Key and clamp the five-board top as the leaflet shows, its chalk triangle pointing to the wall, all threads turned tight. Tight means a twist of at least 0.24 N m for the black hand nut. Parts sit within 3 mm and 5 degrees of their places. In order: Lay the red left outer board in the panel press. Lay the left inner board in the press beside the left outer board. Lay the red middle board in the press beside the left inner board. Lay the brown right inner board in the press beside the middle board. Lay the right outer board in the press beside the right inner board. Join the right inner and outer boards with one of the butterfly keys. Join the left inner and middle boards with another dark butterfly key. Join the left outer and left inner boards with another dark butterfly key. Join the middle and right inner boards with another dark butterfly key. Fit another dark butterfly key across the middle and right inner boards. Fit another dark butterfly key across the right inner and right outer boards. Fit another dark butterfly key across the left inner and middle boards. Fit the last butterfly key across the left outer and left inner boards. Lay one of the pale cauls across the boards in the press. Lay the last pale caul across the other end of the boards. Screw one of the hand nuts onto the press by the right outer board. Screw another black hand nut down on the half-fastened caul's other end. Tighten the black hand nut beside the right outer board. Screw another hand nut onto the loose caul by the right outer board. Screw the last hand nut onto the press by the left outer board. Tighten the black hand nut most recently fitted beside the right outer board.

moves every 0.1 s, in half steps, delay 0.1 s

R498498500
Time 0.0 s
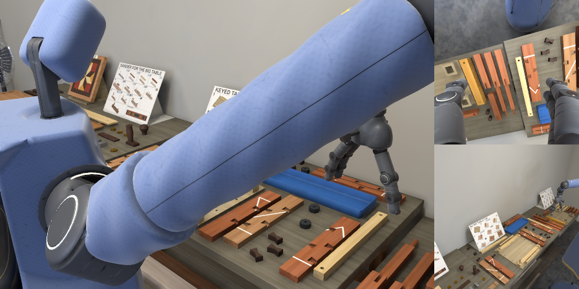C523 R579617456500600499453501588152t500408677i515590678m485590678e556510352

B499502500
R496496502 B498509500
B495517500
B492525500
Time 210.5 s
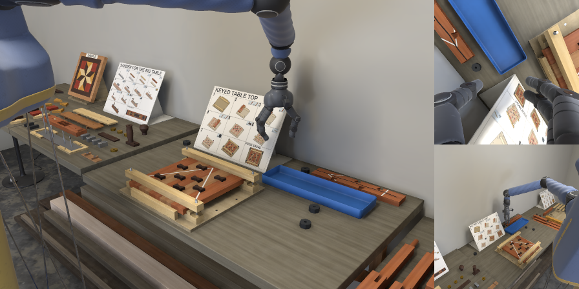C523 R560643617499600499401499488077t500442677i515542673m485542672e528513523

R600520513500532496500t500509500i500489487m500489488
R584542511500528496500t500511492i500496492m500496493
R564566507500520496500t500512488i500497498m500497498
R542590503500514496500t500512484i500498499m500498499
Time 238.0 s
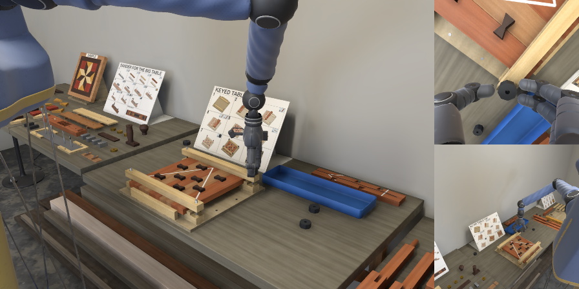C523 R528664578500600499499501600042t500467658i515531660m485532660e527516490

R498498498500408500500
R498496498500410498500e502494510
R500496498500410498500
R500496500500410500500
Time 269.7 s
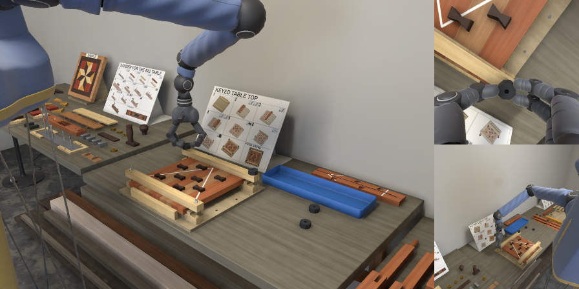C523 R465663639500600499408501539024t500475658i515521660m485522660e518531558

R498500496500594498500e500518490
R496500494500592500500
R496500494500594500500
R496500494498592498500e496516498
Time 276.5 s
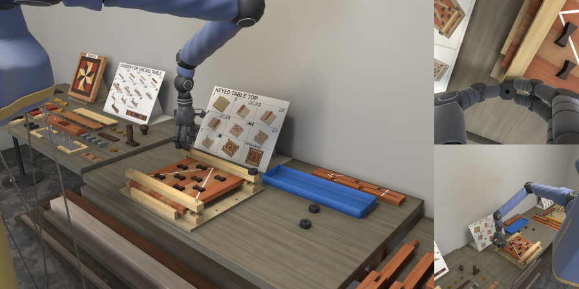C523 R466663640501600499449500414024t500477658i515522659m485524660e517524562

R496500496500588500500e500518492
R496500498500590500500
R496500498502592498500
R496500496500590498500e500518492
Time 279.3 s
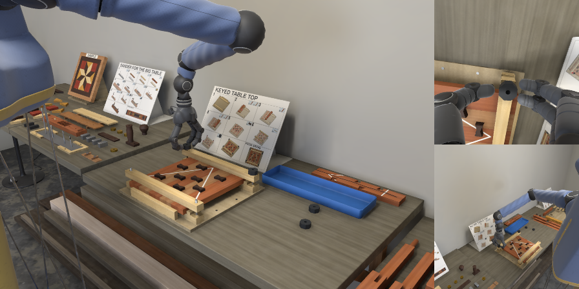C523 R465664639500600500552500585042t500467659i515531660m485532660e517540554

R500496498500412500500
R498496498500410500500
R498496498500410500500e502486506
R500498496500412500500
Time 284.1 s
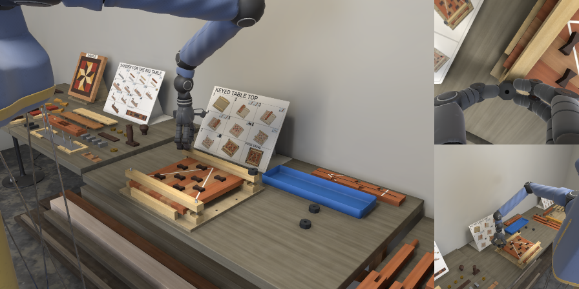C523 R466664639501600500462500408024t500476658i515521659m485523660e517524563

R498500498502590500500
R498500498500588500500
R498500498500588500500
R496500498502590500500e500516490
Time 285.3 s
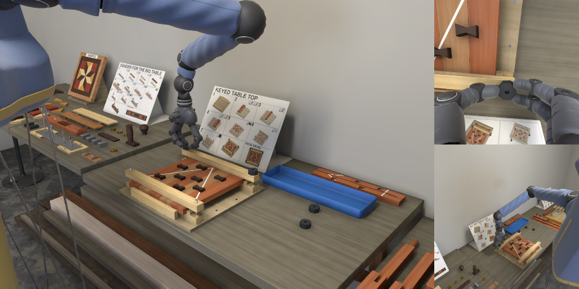C523 R465664639500600500439500579024t500476658i515521659m485523660e518535556

R496500498500588498500
R496500498498590498500
R496500498498590500500e498514496
R496500498500588500500
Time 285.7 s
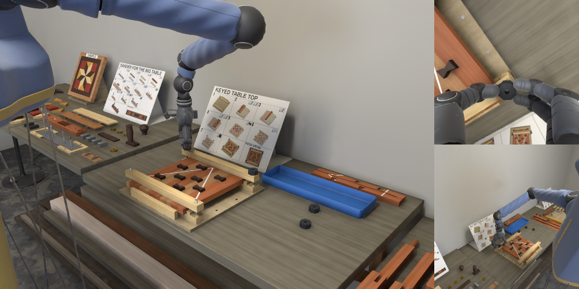C523 R465664639500600500503500600024t500476658i515521659m485523660e517537555

R496500498500588500500t500510495i500491496m500489495
R496500498498588500500t500502499i500498499m500498499e498512496
R496500498498574500500t500499500i500501500m500501500
R496500498500538500500t500497500i500502500m500502500
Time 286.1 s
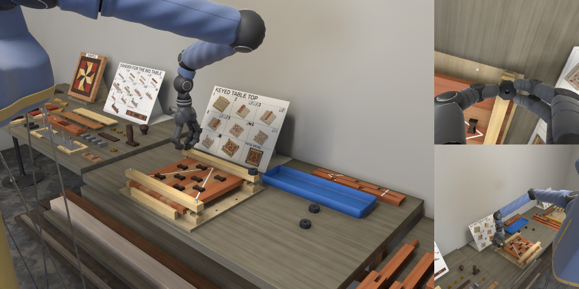C523 R465664639500600500562500578026t500475658i515522660m485524660e517540554

R496500496500512500500t500496500i500504500m500504500
Rt500493500i500508500m500506500
Ri500510501m500508500
R498496500t500496501i500509500m500505500
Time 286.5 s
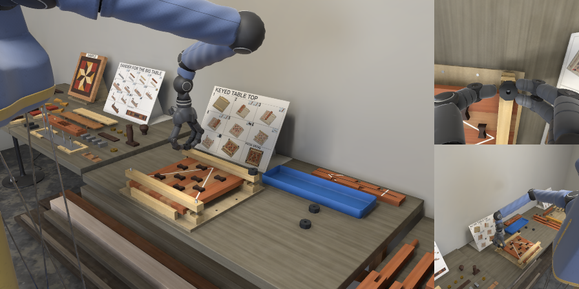C523 R465664639500600500567500575038t500469658i515529660m485530660e517541553

Ri500504500m500502500
Ri500501500
R498496500i500499500
hold
Ri500499500
hold
R498496500500498500500
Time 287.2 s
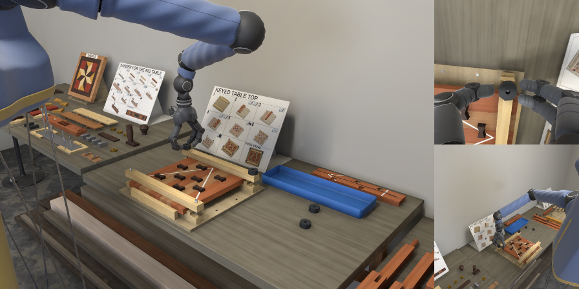C523 R465664639500600500566500575043t500467659i515532660m485532660e517540553

R498496498500468500500
R500496498500430500500
R500496498500412498500e502484508
R500496498500410498500
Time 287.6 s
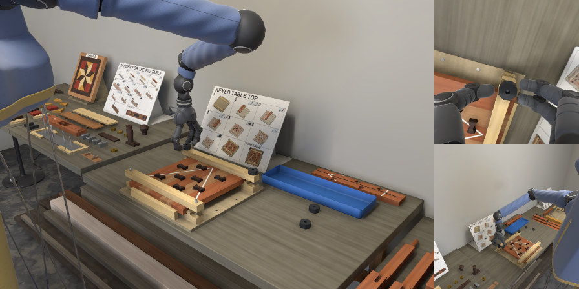C523 R465664639500600500536500593043t500467659i515532660m485532660e517538555

R498496498500410500500
R500498498500410500500
R500498498500410500500e502484508
R500496498500410500500
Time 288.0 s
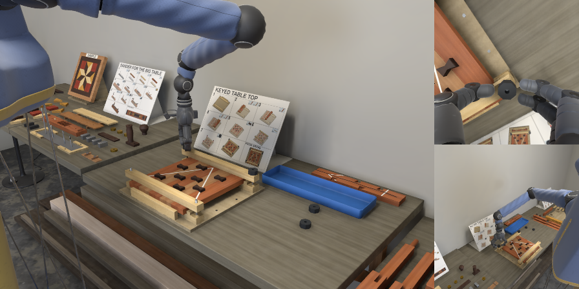C523 R466664639501600500467500594043t500467659i515532660m485532660e517535556

R500494500500410500500
R500496498500410500500
R498496500500410498500e500484510
R498498498500410498500
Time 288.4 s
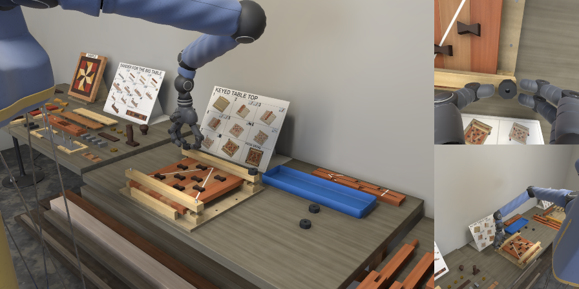C523 R466664639501600500414501551043t500467659i515532660m485532660e518532558

R498496500500410500500
R500496500500410500500e500482510
R500498500500410500500
R498496502500412498500
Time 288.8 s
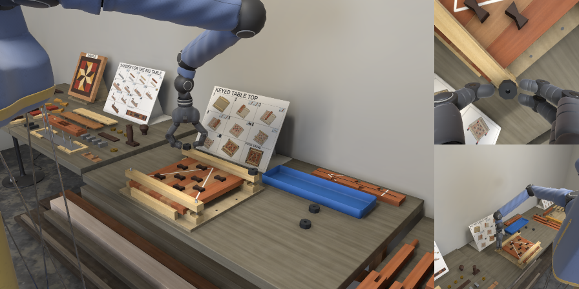C523 R466664639501600500402501483043t500467659i515532660m485532660e518528560

R498496500500410498500
R498496502500410500500
R498498500500410500500e498482512
R496496500500410500500
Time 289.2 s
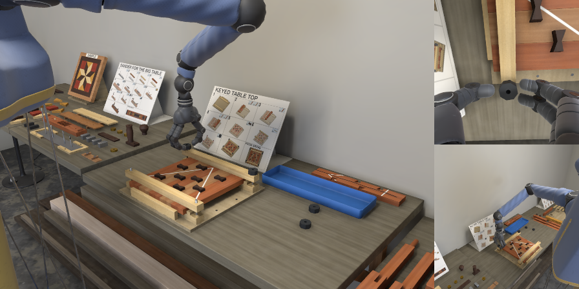C523 R466664640501600500436501423043t500467659i515532660m485532660e518525562

R496496502500410500500
R496498500500410498500
R496496500500410498500e498484512
R496496500500410500500
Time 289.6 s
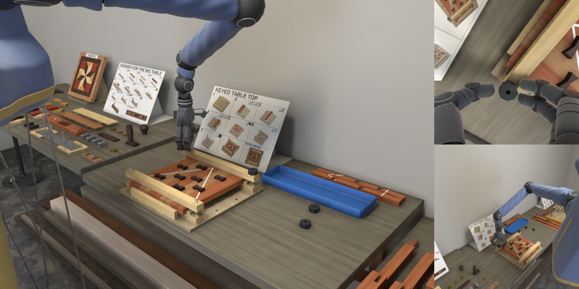C523 R466664640502600500501500400043t500467659i515532660m485532660e517521565

R496496498500410500500e498478512
R496496498500410500500
R496496498500408500500
R496496500500408500500
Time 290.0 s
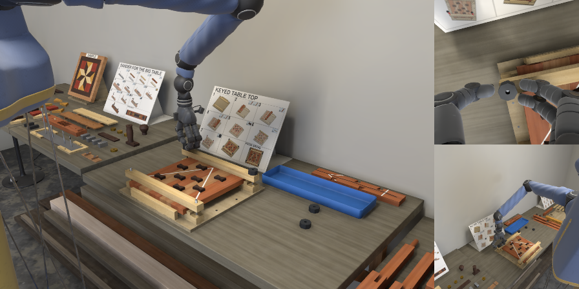C523 R466664640501600501565500424043t500467659i515532660m485532660e517516567

R496496498500410498500
R496496498500410500500t500503500i500498500m500497500e494482516
R498498498500410500500t500512500i500489500m500489500
R498496498500414500500i500488500m500488500
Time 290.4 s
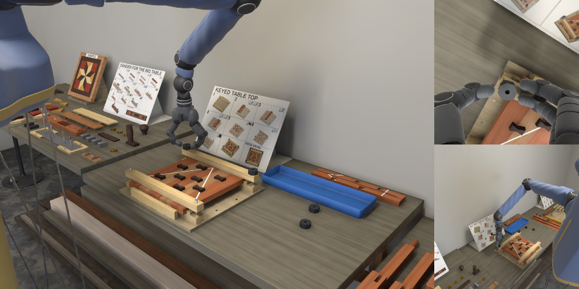C523 R465664640501600501599500485040t500468659i515531660m485531660e516512570

R498496496500442500500t500500499i500499500m500499500
Rt500502496i500500498m500499497
R500498498500496500500t500509493i500496496m500493495
Rt500516491i500489494m500488493
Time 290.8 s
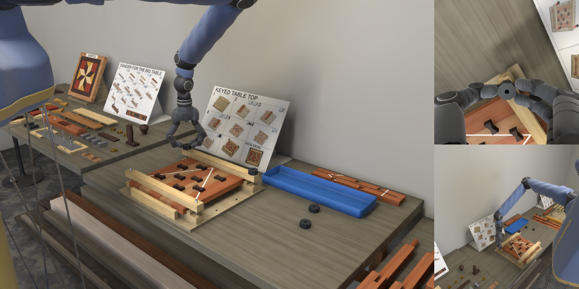C523 R465664640500600501598500520029t500474657i515525659m485525659e515510571

Rt500514493m500490495
R498496500500504498500t500517493i500489496m500486495
R498496500500534500500e500508498
R498498500500572500500i500488496m500485495
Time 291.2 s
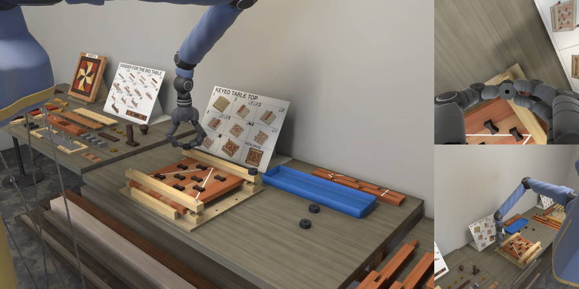C523 R465664640501600500599499516024t500476657i515522658m485524659e515511571

R500500500500590500500t500517492i500487495m500484493
R500500500500592500500e506524484
R500502500500594500500
R500502500500596500500e504524486
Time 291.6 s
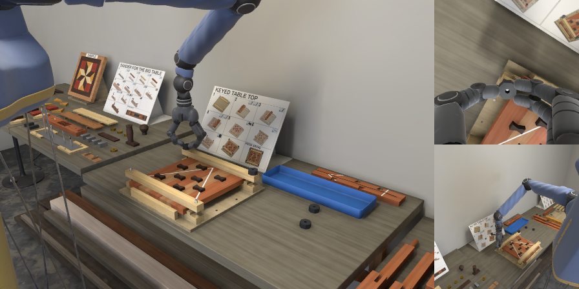C523 R465663640501600500587499451024t500477658i515522659m485524660e516516568

R500502500502594500500
R500502500502592500500
R500502500500592500500e502520490
R500502498500596500500
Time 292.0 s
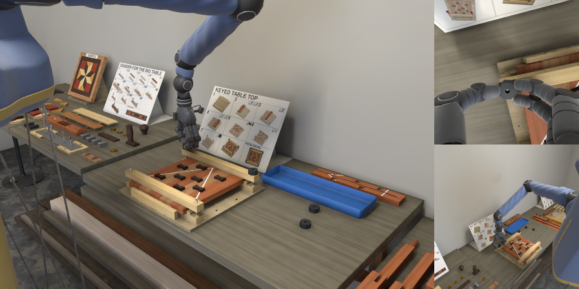C523 R466663640501600500534500406024t500477658i515522659m485524660e517520566

R498502498500596500500
R500502498502592500500e502522486
R498502498502594500500
R498502498500596500500
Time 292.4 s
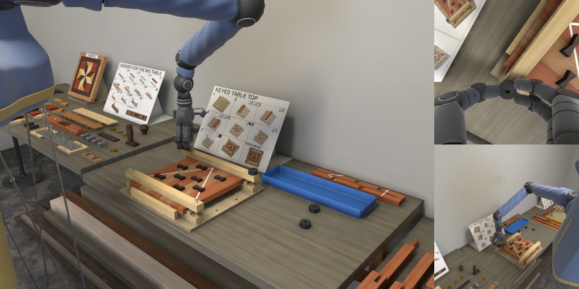C523 R466663640502600500464501407024t500477658i515522659m485524660e517524563

R498502498500594500500e502520488
R498502498502592500500
R496502498500594500500
R496502498500594500500e498522492
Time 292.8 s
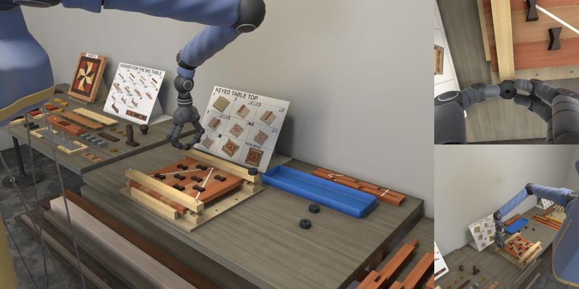C523 R466663639501600500412501453024t500477658i515522659m485524660e518528560

R496502498500594498500
R496502498500594498500e500516492
R496502498500594500500
R496502498500594500500
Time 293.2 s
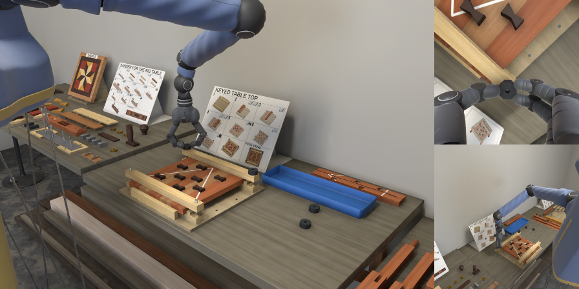C523 R466663639501600499403501523024t500477658i515522659m485524660e518531558

R496502498500594500500
R496502498500594500500e498518492
R494502498500594498500
R494502500500592498500
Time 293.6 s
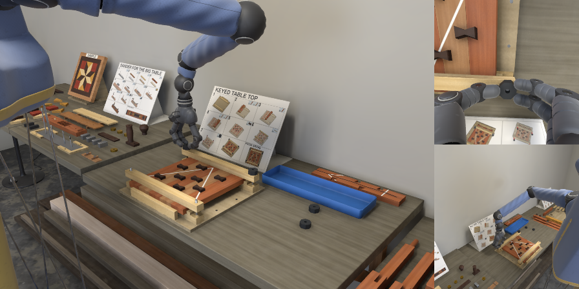C523 R465663639500600499442501582024t500477658i515522659m485524660e517535556

R494502500500592500500e498516494
R494502500500594500500
R496502500500594500500
R496502500500594500500t500514493i500489495m500486494e498518492
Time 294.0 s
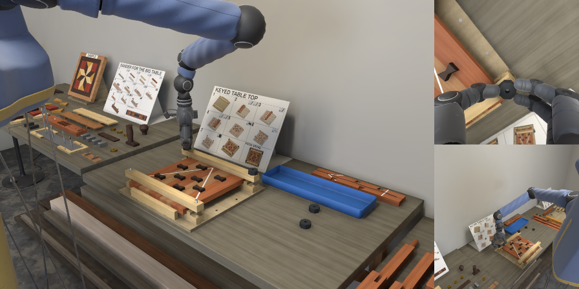C523 R465663639500600500509500600024t500477658i515522659m485524660e517539554

R496502500500594500500t500506497i500495498m500494498
R496502500500592500500t500499500i500501500m500501500
R496502500500562500500t500498500i500502500m500502500
R496502498500524500500t500497500i500504500m500503500e498502502
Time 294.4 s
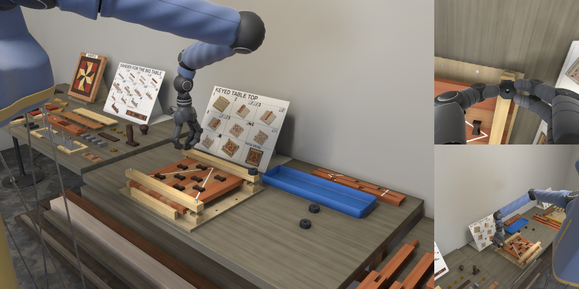C523 R465663639500600500569500572025t500476658i515522659m485525660e517542553

Rt500496500i500505500m500504500
Rt500491502i500508501m500508500
Rt500493501m500505500
hold
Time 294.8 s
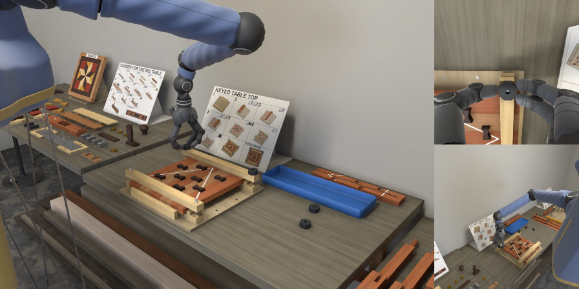C523 R465664639500600500573500568038t500469659i515529659m485530660e517541553

R498498498
R498498496
hold
hold
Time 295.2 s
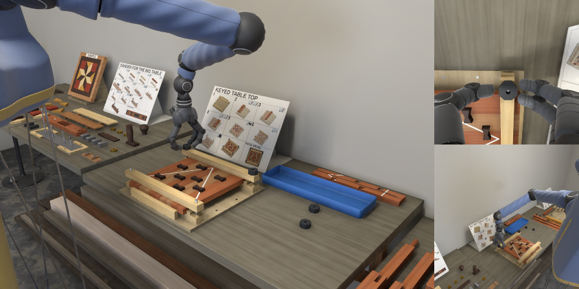C523 R465664639500600500573500568042t500467659i515531660m485532660e517541553

R498496498500462500500
R500496498500424500500
R500496498500414498500
R500496500500414498500e502482510
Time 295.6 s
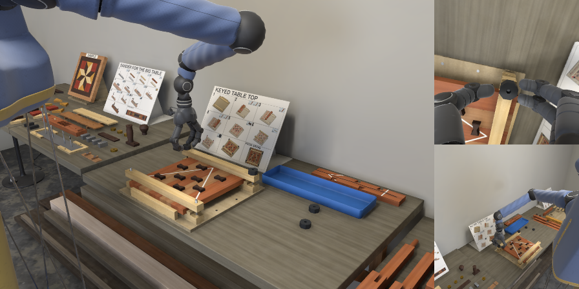C523 R465664639500600500543500590042t500467659i515531660m485532660e517540553

R498496498500412500500
R498496498500412500500
R500498498500412500500
R500498498500414500500e500486510
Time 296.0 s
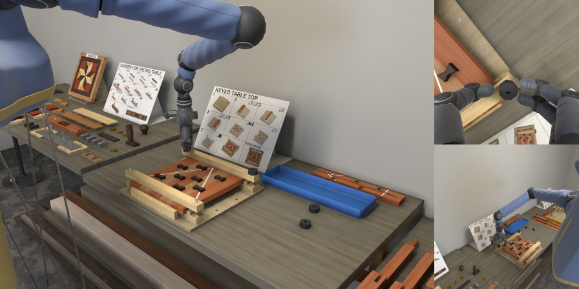C523 R465664639501600500476500597043t500467659i515531660m485532660e517536555

R500496498500412500500
R500494500500412500500
R500496500500412498500
R498496500500412498500e498488512
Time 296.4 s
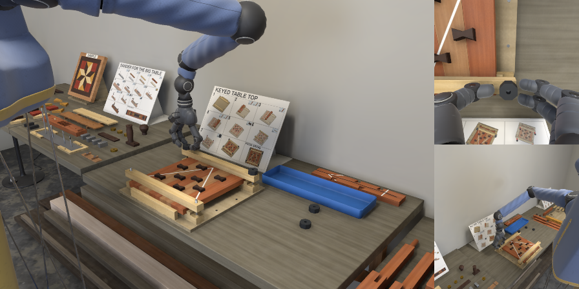C523 R466664639501600500415501553043t500467659i515531660m485532660e518533557

R498498500500412500500
R500498500500412500500e500484510
R500496500500414498500
R498496500500414498500
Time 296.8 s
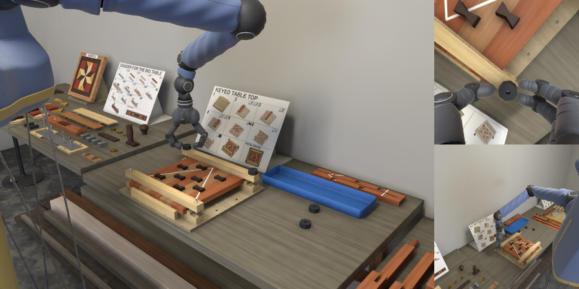C523 R466664639501600500400501496043t500467659i515531660m485532660e518529559

R498496500500412500500
R498498500498412500500e500482510
R498496500500412500500
R498496502500412500500
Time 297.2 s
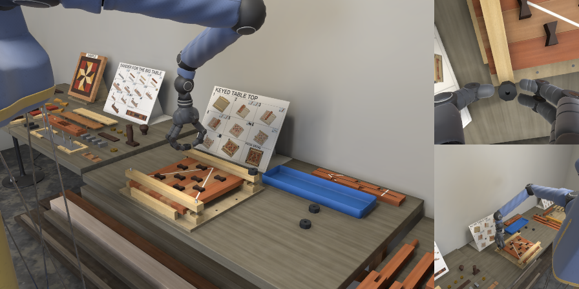C523 R466664639501600500425501434043t500467659i515531660m485532660e518526561

R496498500500412500500
R496496500500414498500e498484512
R496496500500412498500
R496496500500412500500
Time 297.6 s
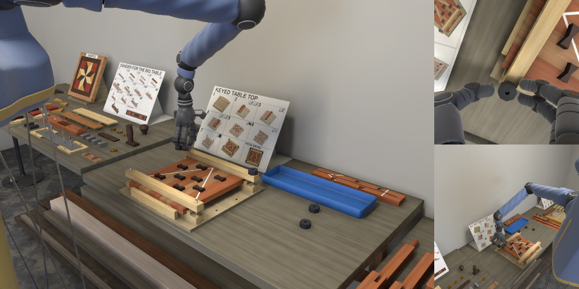C523 R466664640502600500484501401043t500467659i515531660m485532660e517522564

R496496500500412500500e498480512
R496496498500414500500t500501500i500496500m500496500
R496496500500412500500t500509500i500488500m500488500
R498498498500420500500t500511500m500488500
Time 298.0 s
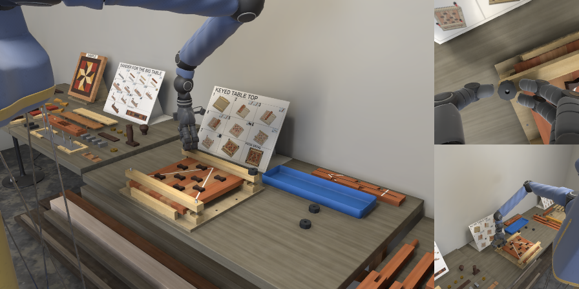C523 R466664640501600501550500413040t500467659i515530660m485530660e517518566

R498496500500450500500t500512500i500489500m500488500
Rt500497500i500495500m500500499
R498498498t500499498i500499499m500496498
Rt500507494i500494496m500491495
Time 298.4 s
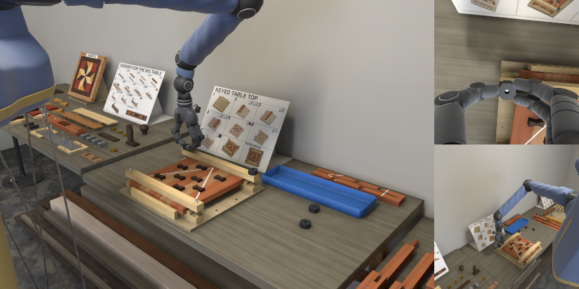C523 R466664640501600501574500433026t500473660i515520660m485523661e517517567

Rt500513493i500491495m500488495
hold
R496496500t500513495i500489496m500487495
R494496502
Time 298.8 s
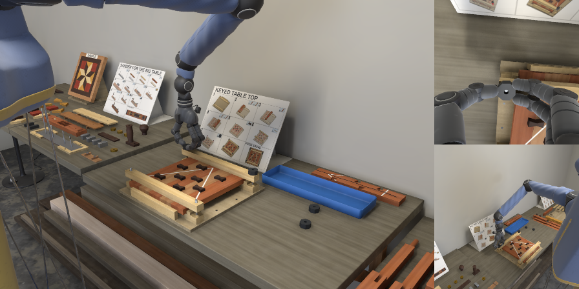C523 R466664640501600500574499432024t500474658i515519659m485522660e517517567

Rt500513494i500488495m500486494
Rt500515493i500486494m500484493
Rt500516491i500485492m500482491
Rt500517491i500484492m500481491
R496498500502520500500
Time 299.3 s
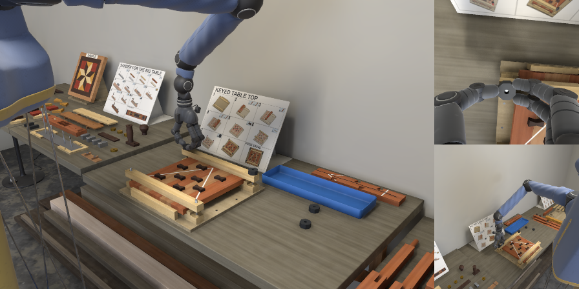C523 R466664640501600500574499432024t500475658i515519660m485523661e516517567

R496498500502560500500e502512492
R496498500502586502500
R496498500502594502500
R496498500502592502500e502520488
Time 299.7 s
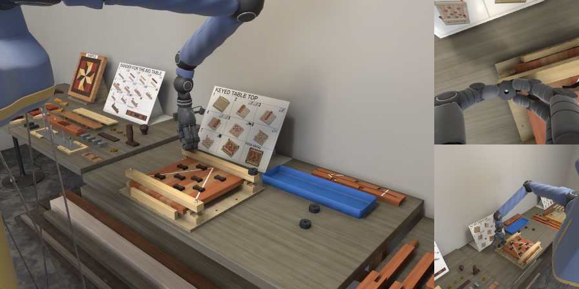C523 R466664639502600500526499403024t500475658i515519660m485522661e517521565

R496498500502592500500
R496498500502596500500
R496500500502594500500
R498500500502594500500e500520490
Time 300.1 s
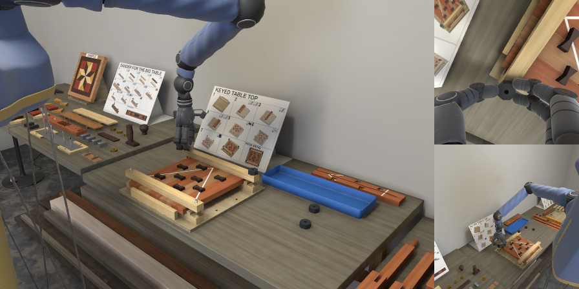C523 R466664639501600499457500410024t500475658i515519660m485522661e517525563

R498498500502594500500
R498498500502594498500
R498500500502594498500
R498500500502596498500e500518490
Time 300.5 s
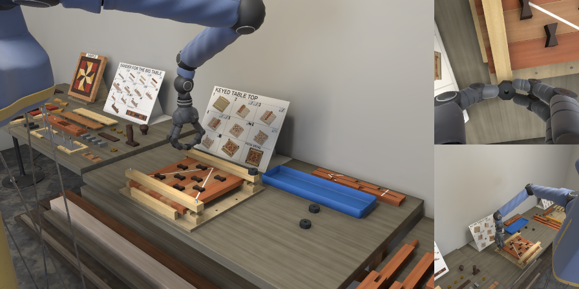C523 R466664639501600499408500461024t500475658i515519660m485522661e517529560

R498500498502594498500
R498500498500594498500
R498500498500594498500e500516492
R498500498500594498500
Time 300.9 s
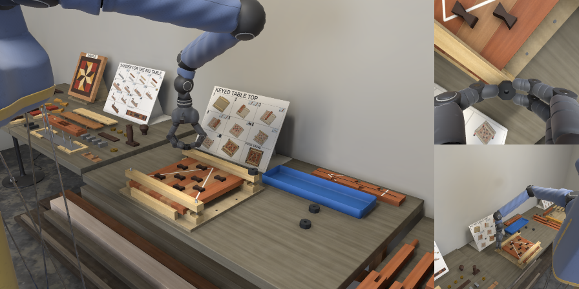C523 R465664639500600499408501539024t500475658i515519660m485522661e517532558

R498500498500594498500
R498500496500594498500e498518492
R498500496500594498500
R498500496498594498500
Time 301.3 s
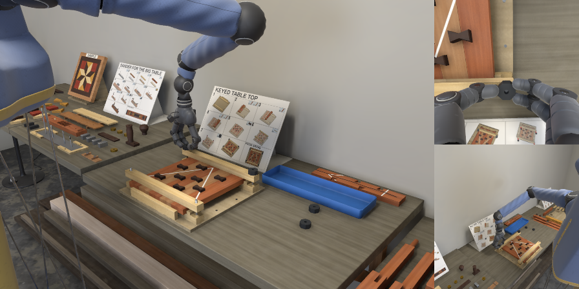C523 R465664639500600500449500586024t500475658i515519660m485522661e517535556

R496500496498594500500e498516494
R496500496500596500500
R496500496498594498500
R496500494498572498500
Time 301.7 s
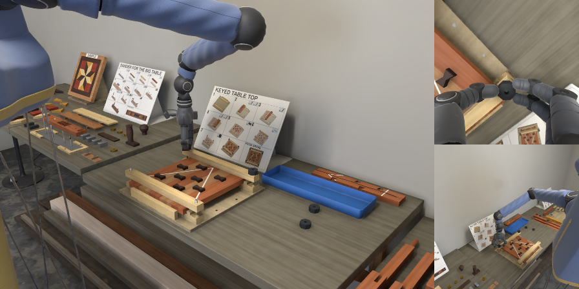C523 R465664640500600501518499598024t500475658i515519660m485523661e517539554

R496500494498536500500e498504502
Rt500516493i500484491m500480490
R496500494
hold
